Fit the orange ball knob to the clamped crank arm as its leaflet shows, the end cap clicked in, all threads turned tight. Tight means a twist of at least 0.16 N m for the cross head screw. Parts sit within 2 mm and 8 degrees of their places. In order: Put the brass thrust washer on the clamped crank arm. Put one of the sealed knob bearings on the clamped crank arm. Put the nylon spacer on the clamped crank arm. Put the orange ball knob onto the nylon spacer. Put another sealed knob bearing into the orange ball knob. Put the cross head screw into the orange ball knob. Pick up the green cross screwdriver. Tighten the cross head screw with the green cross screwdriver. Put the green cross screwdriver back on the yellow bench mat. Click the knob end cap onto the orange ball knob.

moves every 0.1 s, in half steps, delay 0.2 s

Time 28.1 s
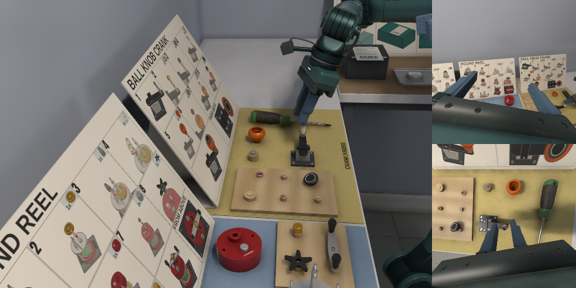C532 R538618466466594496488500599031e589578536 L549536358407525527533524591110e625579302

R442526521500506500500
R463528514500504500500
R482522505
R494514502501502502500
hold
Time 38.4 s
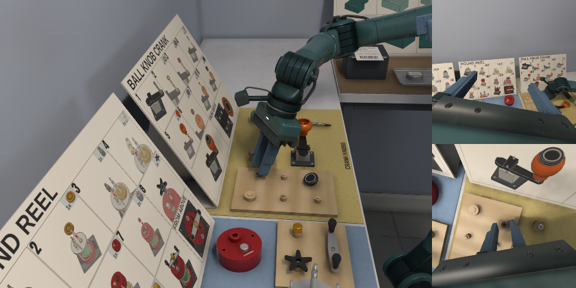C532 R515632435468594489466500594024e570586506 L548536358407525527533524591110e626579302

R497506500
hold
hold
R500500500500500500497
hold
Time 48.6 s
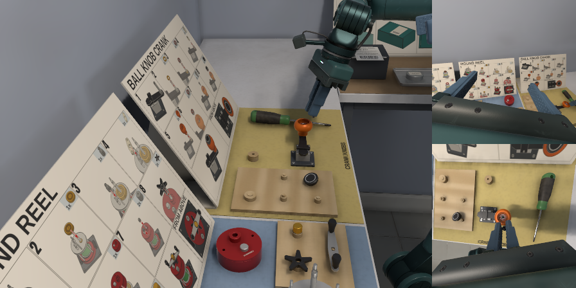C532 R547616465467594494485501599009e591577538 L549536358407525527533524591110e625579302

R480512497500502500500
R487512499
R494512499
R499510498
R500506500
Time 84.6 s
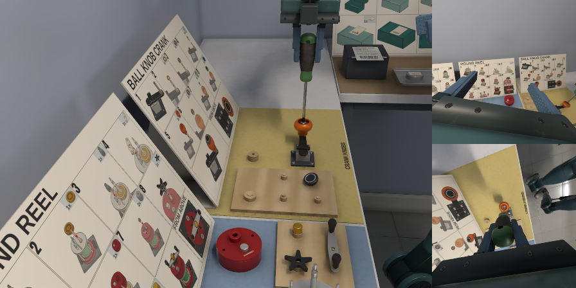C532 R543584465500600500598500478031e585540528 L549536358407525527533524591110e625579302

R497490500500462500500
R499490498500430500500
R502494499498402501500e497504500
R500498500498388501500
R500498500500388503500
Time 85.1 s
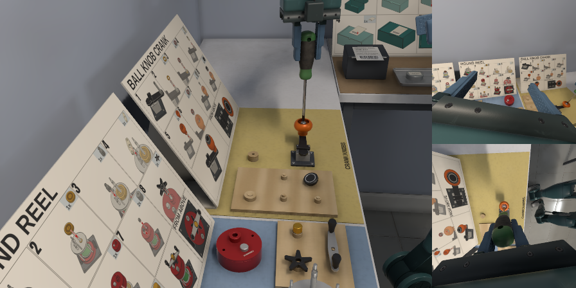C532 R542583465500600500599500515031e584540527 L549536358407525527533524591110e625579302

R500500500501386502500
R500500500501386502500e497506500
R500500500498386501500
R502498499498386501500
R500500500501384502500
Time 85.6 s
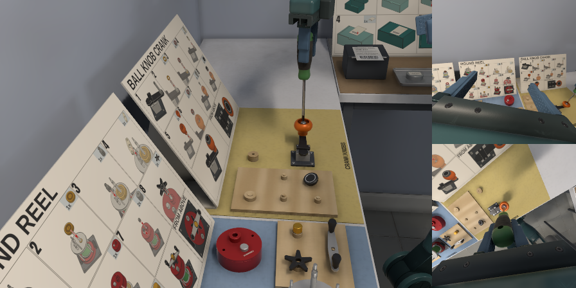C532 R542583465500600500539500592031e583542527 L549536358407525527533524591110e626579302

R500500500501384502500e497506500
R502500499500386500500
R502498499498386501500
R500500500498386501500
R500500503500384500500e498508501
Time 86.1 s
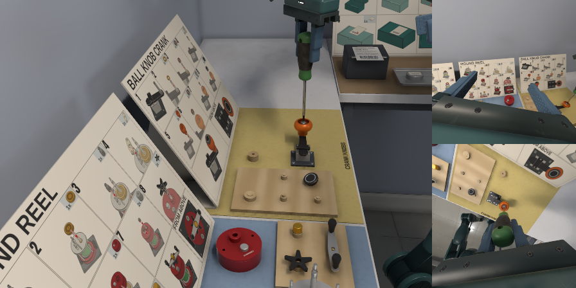C532 R543583465500600500440500580031e582545527 L549536358407525527533524591110e626579302

R501500502500386500500
R500500500501386502500
R500500500500386503500e499502498
R500498500500386500500
R501498502500386500500
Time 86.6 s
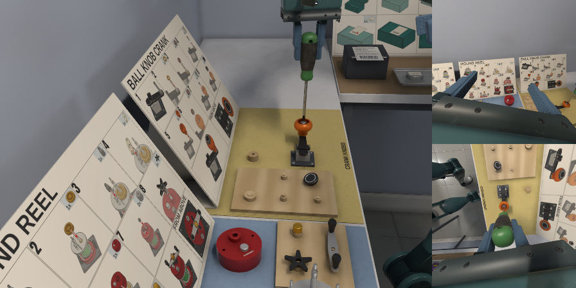C532 R543583465500600500401500489031e581547527 L549536358407525527533524591110e626579302

R500500500500386500500
R500502500500386500500
R500500500500392500500e498506501
R500502500500416500500
R500506500500446500500
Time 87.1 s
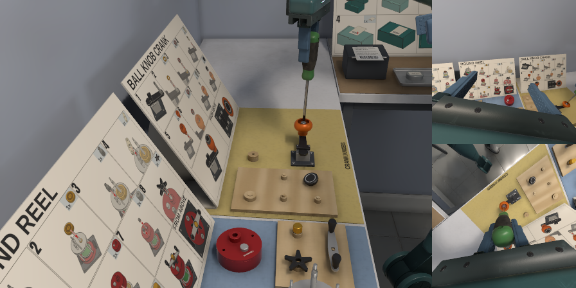C532 R543583465501600500458500409031e581549527 L549536358407525527533524591110e625579302

R500508500500472500500
R498508501498498501500
R500504500500544500500
R500502500500586500500
R500502500502608499500e504490502
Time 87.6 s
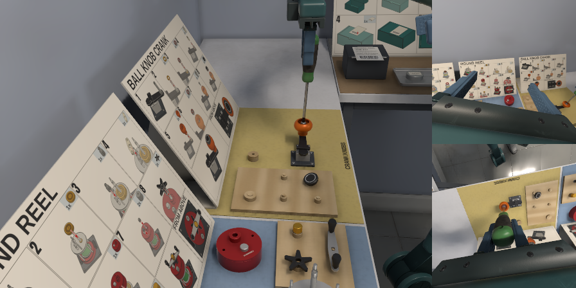C532 R543584465500600500487500401031e580551527 L549536358407525527533524591110e626579302

R500502500499612498500
R500502500499610498500
R500502500500612500500
R500502497502610499500e503492500
R500502497502612499500
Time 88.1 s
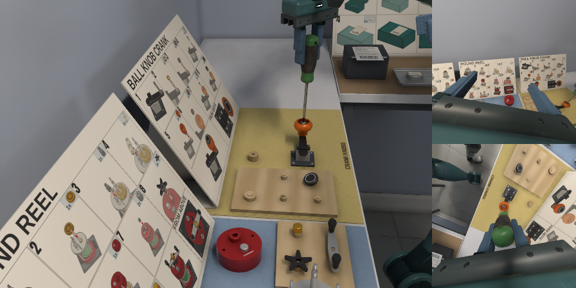C532 R543584465500600500411500454031e581549527 L549536358407525527533524591110e626579302

R500502500499612498500
R500502500499612498500e505492504
R499502498499610498500
R499502498500610500500
R499502498500612500500e506488501
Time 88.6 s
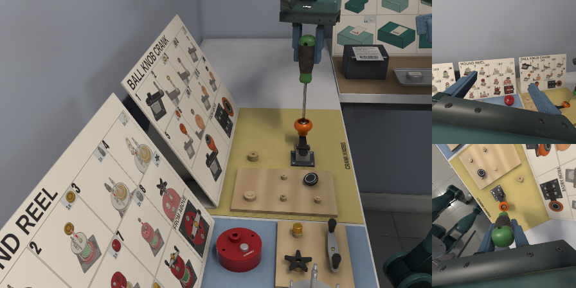C532 R543584465500600500414500551031e582547527 L549536358407525527533524591110e626579302

R499502498500612500500
R499502498500612500500
R500502500500610500500
R500502500498610501500
R500502500500612500500
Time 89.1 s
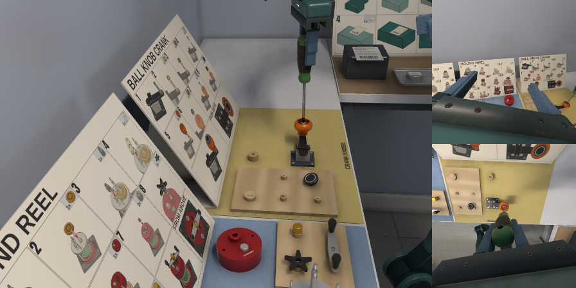C532 R543584465501600501498499600031e582544527 L549536358407525527533524591110e625579302

R497502500499612498500e506486501
R497502500499612498500
R500502500500610500500
R500502500500610500500
R500502500500610500500
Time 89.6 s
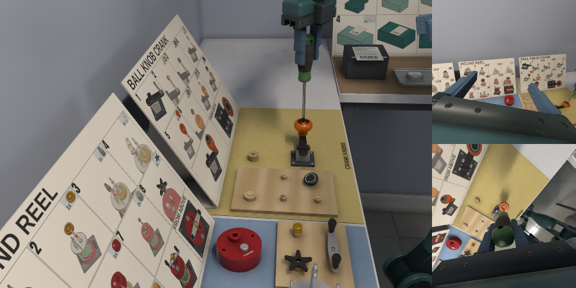C532 R542584465501600500584499555031e583542527 L549536358407525527533524591110e625579302

R500502500500604500500
R500502500500568500500
hold
R498502501500504500500
hold
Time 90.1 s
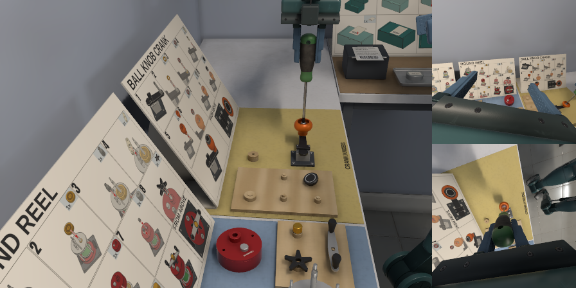C532 R543584465500600500598500479031e584541528 L549536358407525527533524591110e625579302

R500502500500498500500
R500496500500484500500e502494499
R500490500500462500500
R500490500500430500500
R500494500498402501500
R497498500498388501500
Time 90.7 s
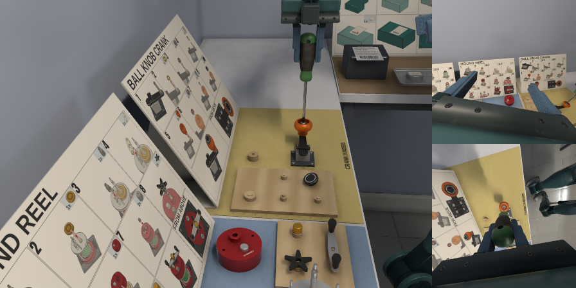C532 R543583465500600500600500490031e584540527 L548536358407525527533524591110e625579302

R500500500500386503500e497506500
R500500500501386502500
R500498500501386502500
R499500498498386501500
R502500499498386501500e498506501
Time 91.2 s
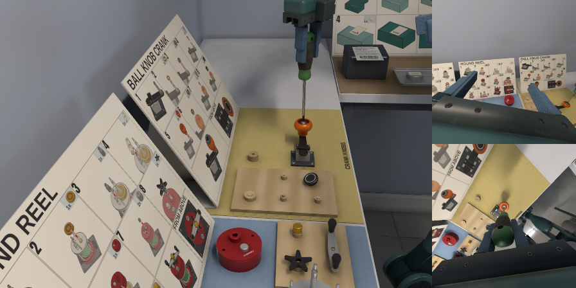C532 R543583465500600500565500576031e583542527 L549536358407525527533524591110e625579302

R502500499501386502500
R500498500501386502500
R500500500500386500500
R500500500498384501500
R501500502498386501500e501502502
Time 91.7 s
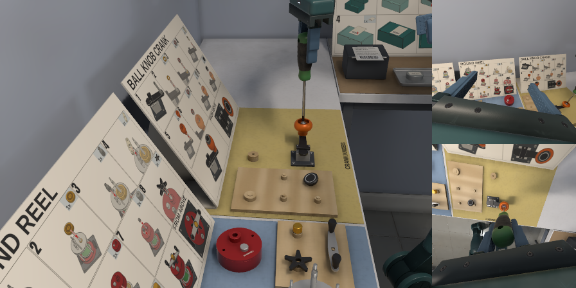C532 R543583465500600500468500595031e582545527 L549536358407525527533524591110e626579302

R501500502500386500500
R500498500500386500500
R500500500500386500500
R500500500498386501500
R500500500498386501500
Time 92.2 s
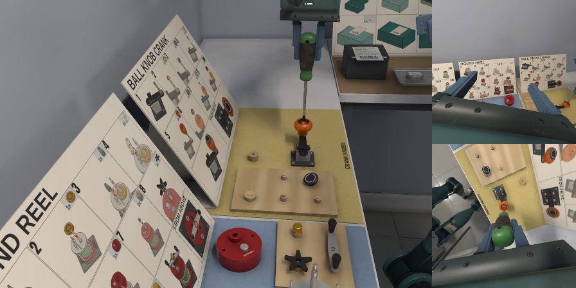C532 R543583465501600500402501520031e581547527 L549536358407525527533524591110e626579302

R501500502501386502500e500502500
R500500500501386502500
R500498500500386500500
R500500500500390500500
R500504500500416500500
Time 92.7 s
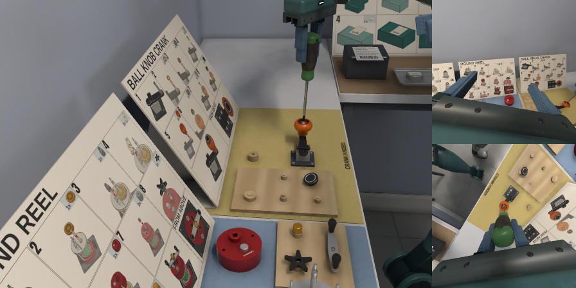C532 R543583465500600500433500426031e581549527 L549536358407525527533524591110e625579302

R500506500500446500500
R500506500500474500500
R500506500500498500500
R500506500500542500500e505492504
R500504500500582500500
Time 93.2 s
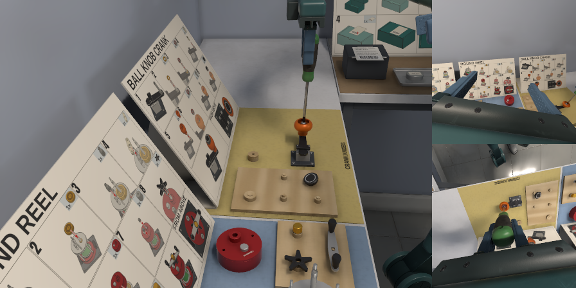C532 R543584465500600500492500400031e580551527 L549536358407525527533524591110e625579302

R500502500500602500500
R500502500499606498500
R500502500499606498500
R500502500500606500500
R500502500502606499500e503490500
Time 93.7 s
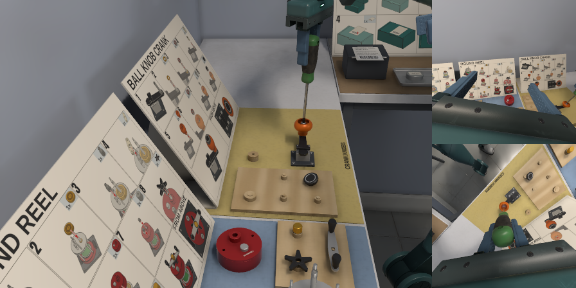C532 R543584465500600500432500427031e581550527 L549536358407525527533524591110e625579302

R499502498499606498500
R500502500499606498500
R500502500500606500500
R499502498500606500500e503490500
R499502498502606499500
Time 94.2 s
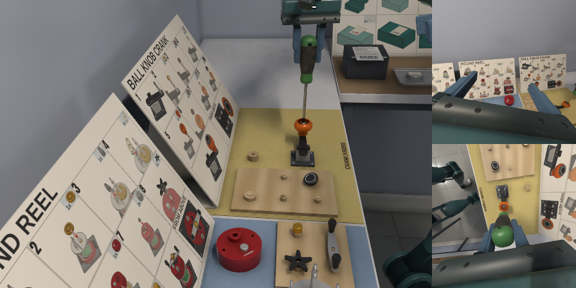C532 R543584465500600500401500514031e581548527 L549536358407525527533524591110e625579302

R499502498499606498500
R500502500500606500500
R500502500500606500500e504492502
R499502498500604500500
R499502498499606498500
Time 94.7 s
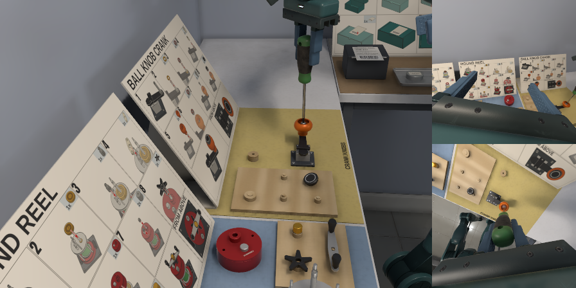C532 R543584465500600500455500589031e582546527 L549536358407525527533524591110e626579302

R497502500499598498500
R500502500500564500500e506490501
R500502500500526500500
R500502500500508500500
hold
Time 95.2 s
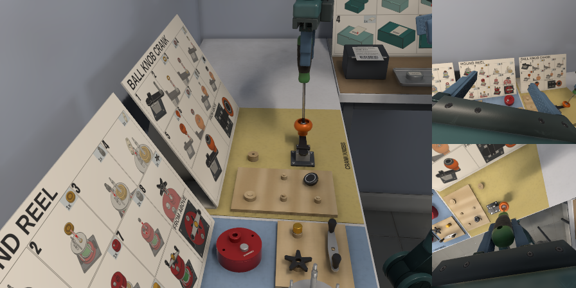C532 R543584465501600500534500594032e583544527 L549536358407525527533524591110e626579302

R500500500500502500506
R500488500500488500500
R501478504500476500500
R509476520500478500500
R519486541
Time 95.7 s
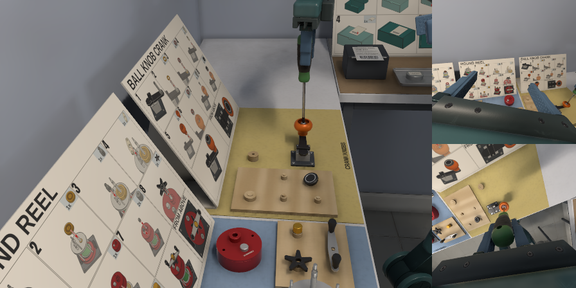C532 R542583465500600500531500595032e583544527 L548536358407525527533524591110e625579302

R529492565
R536498582
R540516584
R537538577
R523564550
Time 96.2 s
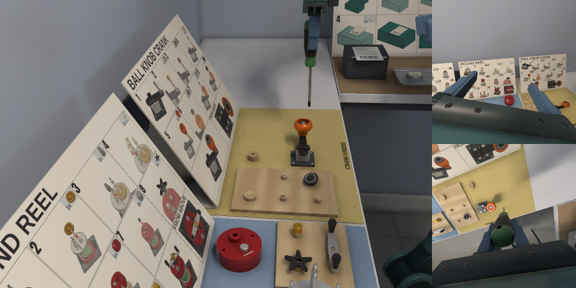C532 R549581480500600500524500597032e591546536 L549536358407525527533524591110e625579302

R509578523
R501572504500500500500
R500552500
R502532499
R498518501
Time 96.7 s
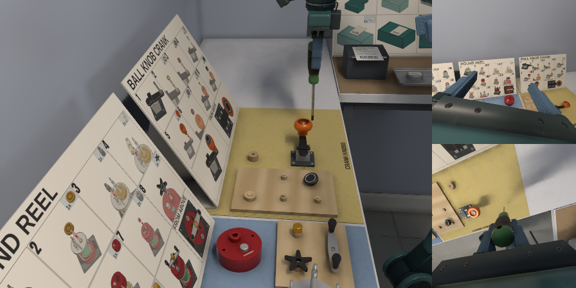C532 R553597489500600500524500597032e601556546 L548536358407525527533524591110e625579302

R487508502
R471508508
R452512512e482492488
R437518515500502503500e482490488
R425528518501502504500
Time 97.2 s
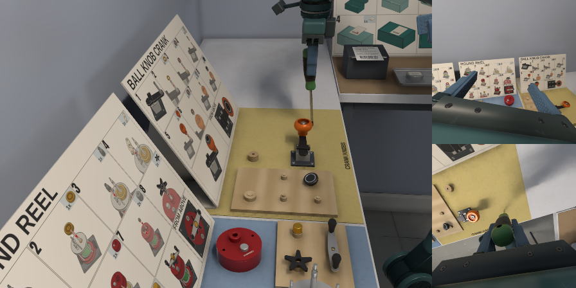C532 R550600490501600500524500597032e600557545 L549536358407525527533524591110e625579302

R419536520500500507500
R416546520501500509500
R421554519502500510500
R442564514502500510506
R464572508501500509500
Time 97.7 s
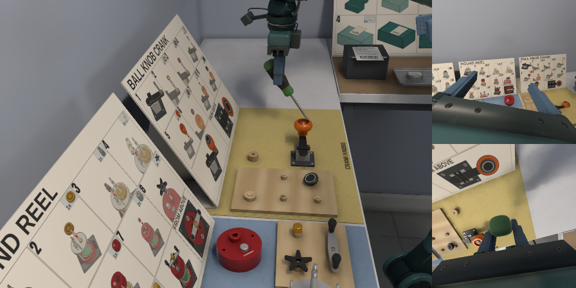C532 R530609495498600501524500597031e593556540 L549536358407525527533524591110e626579302

R490578502501500509500
R502578499
R506572498502500506500
R504562499
R504544499
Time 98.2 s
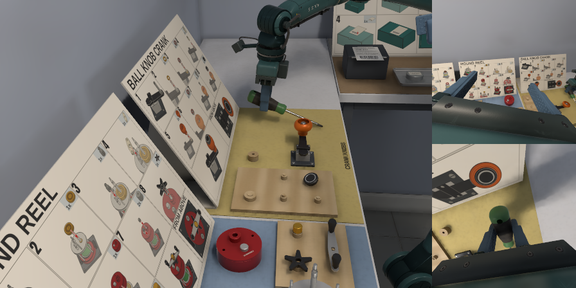C532 R524628496492600502524500597031e590561538 L549536358407525527533524591110e625579302

R502530499501500502516
R502516499
hold
hold
R498500501
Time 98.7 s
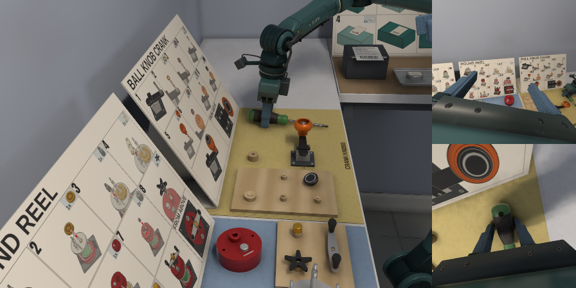C532 R525637496490600503524500597047e589564538 L549536358407525527533524591110e625579302

hold
hold
hold
R502476499499494498500e503486500
R501452494499488496497
R505438472499482496500
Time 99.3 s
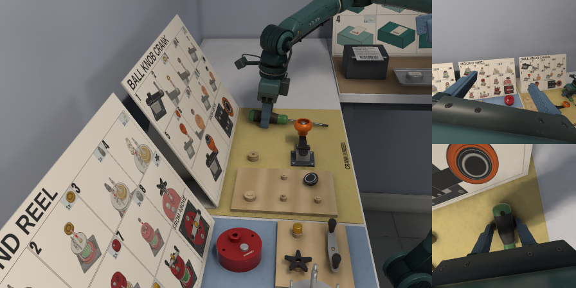C532 R525637496490599503524500597047e590564538 L549536358407525527533524591110e625579302

R511446446500476493497
R515464421500474493500
R517484402501474492500
R519494394501474492500
R520496393500474493500
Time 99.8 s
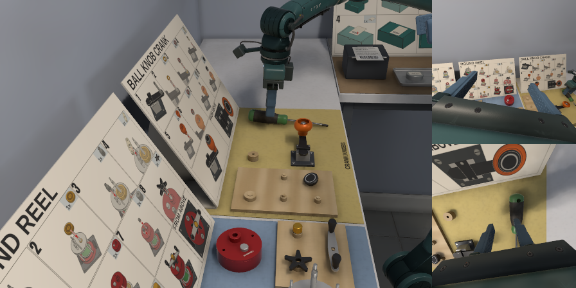C532 R527624486494600501507499600041e586559535 L549536358407525527533524591110e625579302

R520498396500474493500e455488439
R520496396500474493500
R518494397500474493500
R520496396500474493500
R518496397500476493500
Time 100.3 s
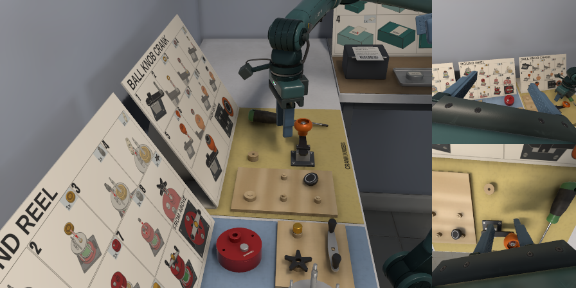C532 R532623458501600501483499599041e574557519 L549536358407525527533524591110e625579302

R518496400500476493500
R515502414501478494500
R514510429499482496500
R511520453498486497500
R507524475499490498500
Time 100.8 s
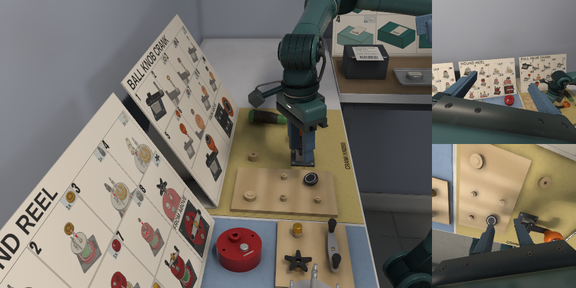C532 R537622432507600503461500592041e565558498 L549536358407525527533524591110e625579302

R503520490499494498500
R500512497
hold
hold
R501500502
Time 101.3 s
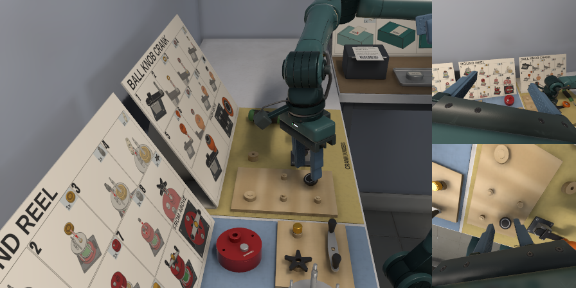C532 R539627425509600503454502589041e563560492 L549536358407525527533524591110e625579302

hold
R500502500
R501512502502500499500
R502522503
R501524502
R500518500
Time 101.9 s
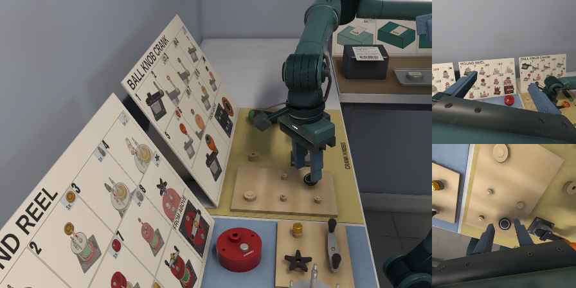C532 R539629425510599503454501589041e563561492 L549536358407525527533524591110e625579302

R500510500
R501506502
hold
hold
R500500500500500500460
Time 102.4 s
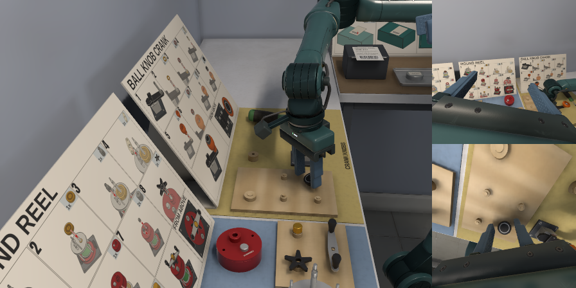C532 R539632426510599503454501589041e563563492 L549536358407525527533524591110e625579302

R500500500500500500460
R500500500500500500460
hold
hold
hold
hold
